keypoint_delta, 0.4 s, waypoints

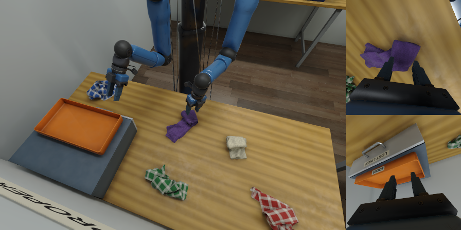R -313 629 517, -37 79 -49, 80 0 -60, 40. L 78 802 538, -16 99 -7, 90 17 40, 50. Base. Camera 885, -3 84 54, 100 4 0

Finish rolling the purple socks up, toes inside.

R500500500 L512505501490502496487496506 B500500500
